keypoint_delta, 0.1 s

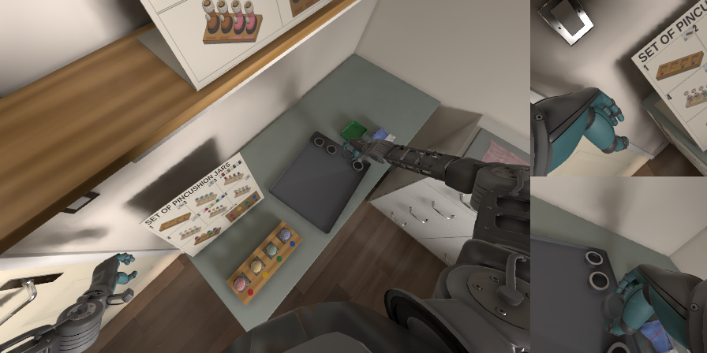R 430 810 446, 0 100 1, -21 -1 98, 50, tips 15 13 124, 24 78 125, 6 79 125, -10 42 56. L -449 663 -69, -2 100 0, 58 1 -82, 29, tips 15 -25 124, 24 -69 125, 6 -69 126, -10 -40 66. Base. Head -19 69. Camera 872, 0 93 36, 100 0 0

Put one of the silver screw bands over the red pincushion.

R499474498500499515498499484t500516498i499492499m500493498r500500500 L500500500502500496497500503t500500500i500500501m500500500r500500500 B500500500 E500500
